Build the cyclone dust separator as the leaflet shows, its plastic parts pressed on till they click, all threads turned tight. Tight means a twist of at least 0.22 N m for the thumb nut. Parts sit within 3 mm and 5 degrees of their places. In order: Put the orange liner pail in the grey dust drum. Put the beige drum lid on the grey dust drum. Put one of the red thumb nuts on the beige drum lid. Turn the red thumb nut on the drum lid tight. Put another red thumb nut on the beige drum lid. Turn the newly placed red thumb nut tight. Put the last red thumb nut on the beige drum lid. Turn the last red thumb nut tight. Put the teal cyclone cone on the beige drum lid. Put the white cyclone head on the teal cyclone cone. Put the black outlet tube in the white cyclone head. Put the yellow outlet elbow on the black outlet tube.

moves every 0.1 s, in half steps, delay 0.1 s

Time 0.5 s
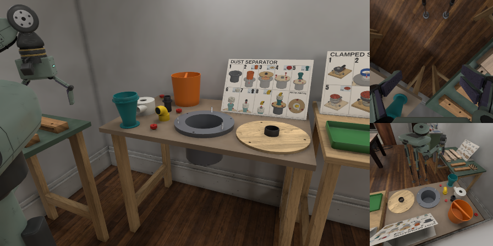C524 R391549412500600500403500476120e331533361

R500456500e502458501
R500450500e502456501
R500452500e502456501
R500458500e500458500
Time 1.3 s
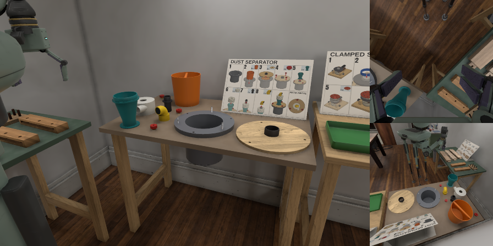C524 R391531412500600500403500476120e332514361

R500462500e500460500
R500462500e500460500
R500462500e500460500
R500460500e500460500
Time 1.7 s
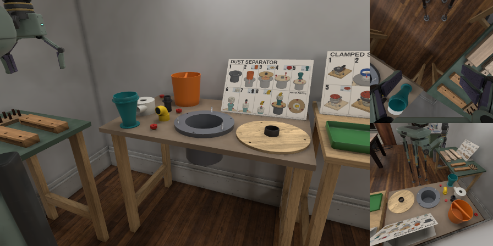C524 R391522412500600500403500476120e332505361

R500462500e500462500
R500462500e500462500
R500462500e500462500
R500462500e500462500
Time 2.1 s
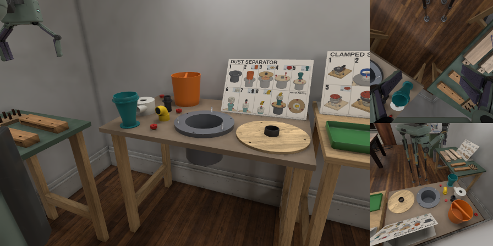C524 R391513412500600500403500476120e332497361

R500466500e498464499
R500478500e494468498
R500490500
hold
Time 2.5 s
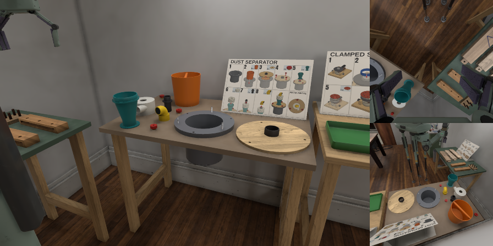C524 R391509412500600500403500476120e331491361

hold
hold
hold
hold
B503499499
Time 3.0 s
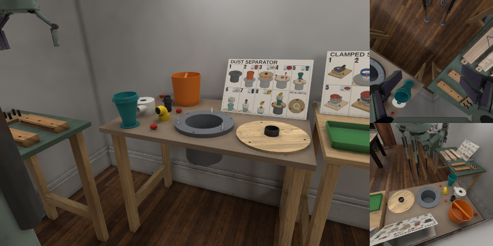C524 R391509412500600500403500476120e331491361

B510498498
B518496496
B526494493
B534492491
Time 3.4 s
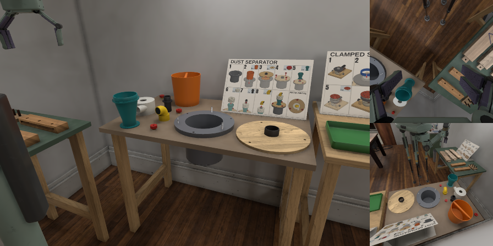C524 R393509420500600500403500477120e332491369

B541491489
B547490488
B552488487
B556487486
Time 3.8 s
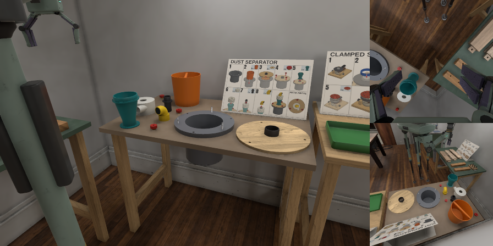C524 R398509441500600500402500481120e336491392

B561486484
B565485483
B567484483
B569483482
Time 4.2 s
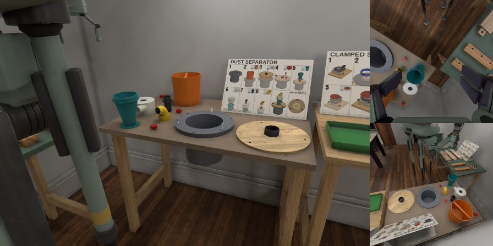C524 R408509474500600500401500486120e342491424

B568484482
B568484483
B566485483
B563485484
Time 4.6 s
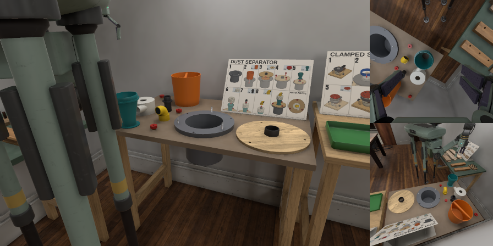C524 R417509501500600500400500491120e350491458

B558486485
B554487486
B549489487
B544490488
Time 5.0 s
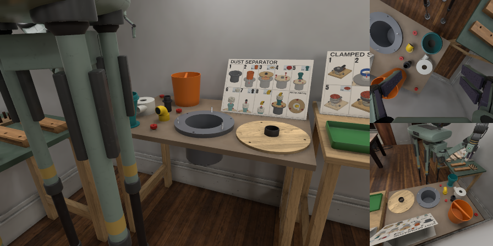C524 R427509525500600500400500495120e358491486

B538492490
B530493493
B523495494
B514497496
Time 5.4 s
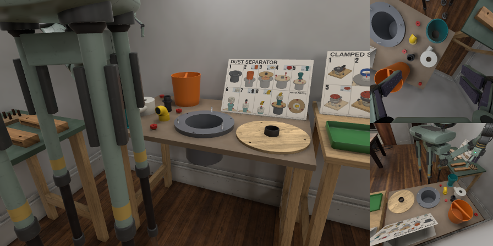C524 R433509539500600500400500498120e364491501

B507499498
hold
hold
hold
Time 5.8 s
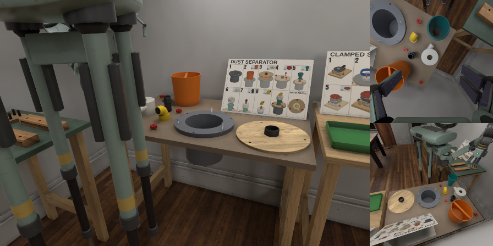C524 R434509540500600500400500498120e364491503

hold
R510500507500500500496
R523504514500502500487
R543520528
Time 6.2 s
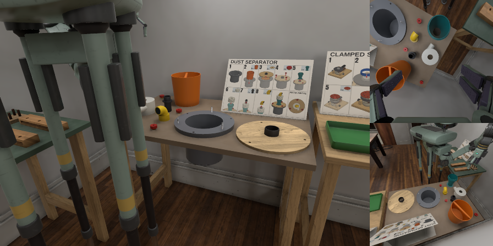C524 R436509542500600500400500499114e366490505

R563536541500502500483
R575546549500504500500
R580548551500504500483e558528567
R580550551503504499500e560534567
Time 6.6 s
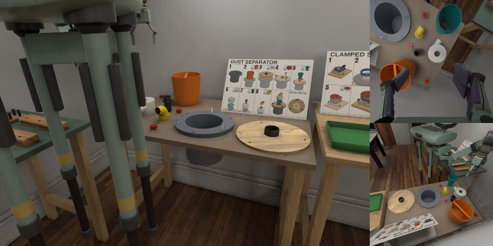C524 R452518551499600499400499501092e377493516

R580552553503504499483
R582550553
R582550551503504499483
R582550551
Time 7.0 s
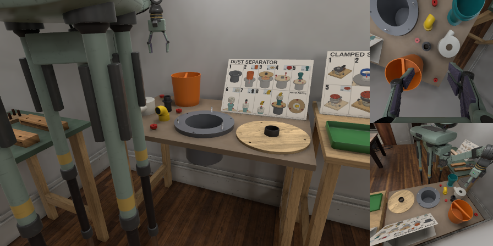C524 R469529563499600499400499504069e392498527

R582552553501504498486
R582550553501504498500
R582550553503504499483
R580550553503504499500
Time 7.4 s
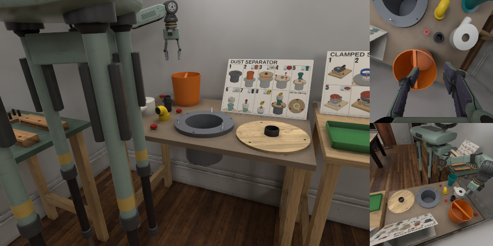C524 R487540574500600499400500507050e410504535

R575550549503504499492
R557552537
R536552524
R515542511
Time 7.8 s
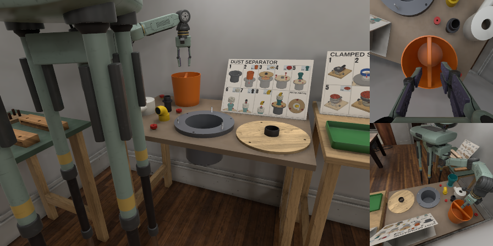C524 R499551582500600499400500509042e424511538

R505532504
R499516502
R500506500
hold
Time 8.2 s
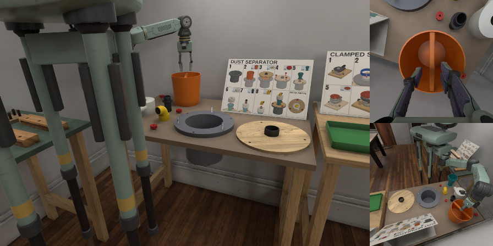C524 R500555582500600500400500509042e423513539

R500500500
R500502500
R498516499
R496532499500502500500
R496544499
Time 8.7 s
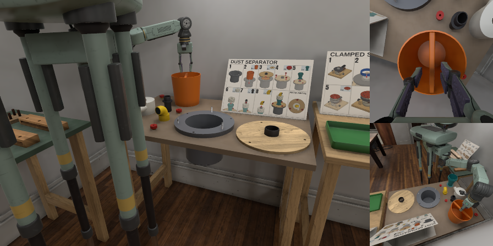C524 R500559582500600500400500509042e422514539

R498550499
R500544500
R500532500
R500516500
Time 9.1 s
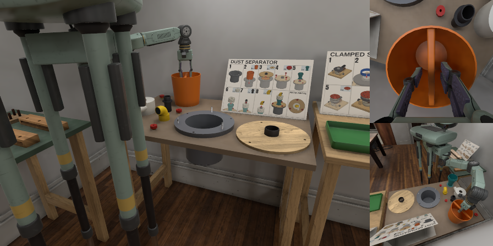C524 R499568582500600500400500509042e420519541

hold
hold
R500500500500500500460
R500500500500500500460
R500500500500500500460
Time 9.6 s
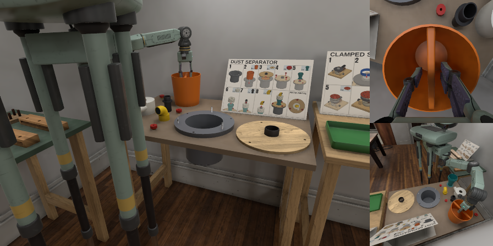C524 R499569582500600500400500509034e420519541

R500500500500500500462
hold
hold
hold
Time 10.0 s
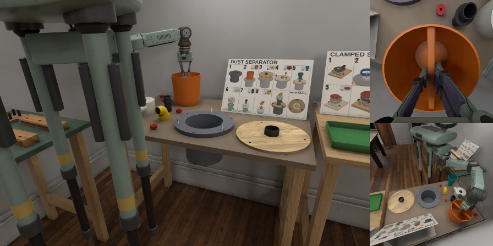C524 R499569582500600500400500509013e420519541

hold
hold
hold
hold
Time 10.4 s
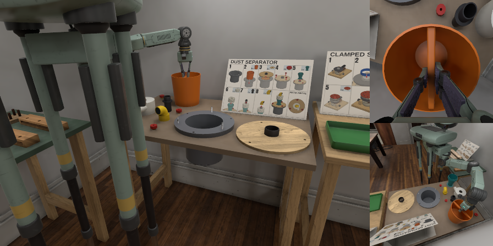C524 R499569582500600500400500509013e420519541

hold
R500482500500498500500
R501462498500494500500
R502436492500482500500
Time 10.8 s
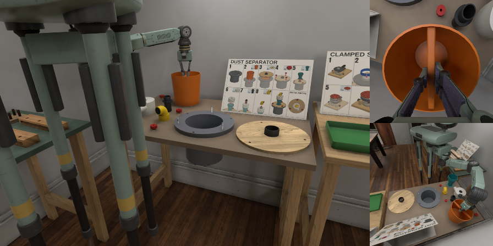C524 R499565582500600500400500507013e420517540

R504422482500470500500
R512438449502464501500
R518464416500462500500
R521480400500462500500e486464485
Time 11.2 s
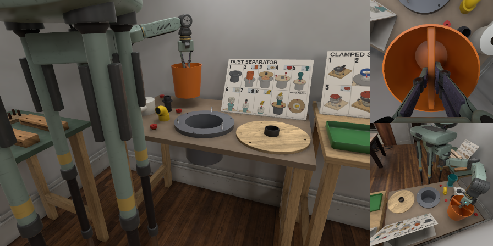C524 R502552571500600501402500481013e420509538

R522488398500462500500
R523490396497462501500e498484493
R522490398497464501500e504498499
R523492396498464499500e509496499
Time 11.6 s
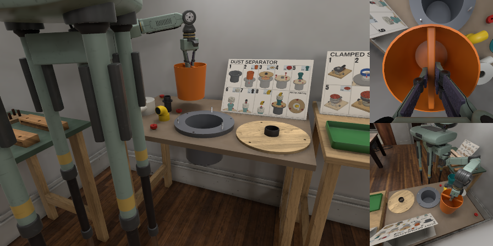C524 R507550546500600501413500452013e419504536

R523490396498464499500e516502501
R523488394498464499500e526496498
R523490394500464500500e530498497
R523490396500462500500e537500497
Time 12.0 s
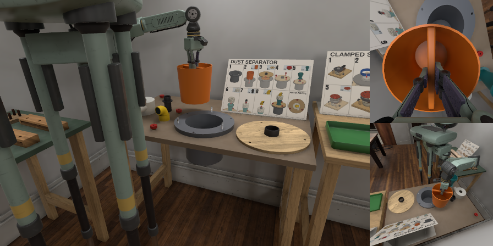C524 R511548526500600501427500432013e423504535

R522490398498464499500e542504499
R523490396498464499500e549502497
R524494398500464500500e550492489
R519514414500470500500e547510496
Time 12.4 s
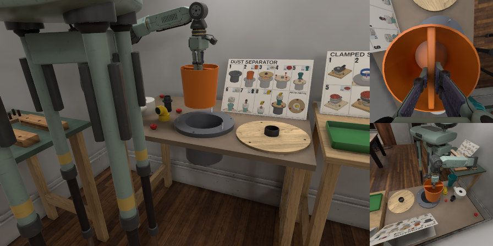C524 R516546503500600501449501414013e433503533

R513538439498478499500e536526505
R508552469498488499500e520528509
R502548492
R499534497
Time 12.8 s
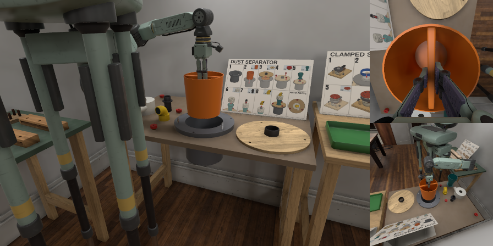C524 R518556495500600501458501409013e438508535

R497524501
R500512500
hold
hold
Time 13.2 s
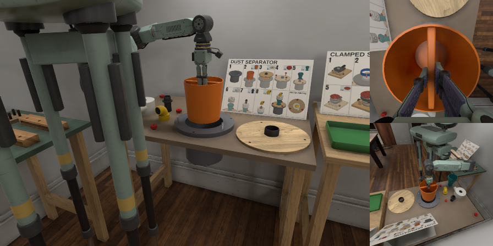C524 R518559495500600500458500409013e438510535

hold
R499514502
R499534504
R497558503498498499500
R498578499
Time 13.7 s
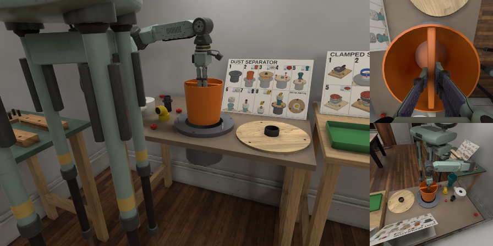C524 R518564496500600501458500409013e438513537

R498592499
R500596500
R500594500
R498594499
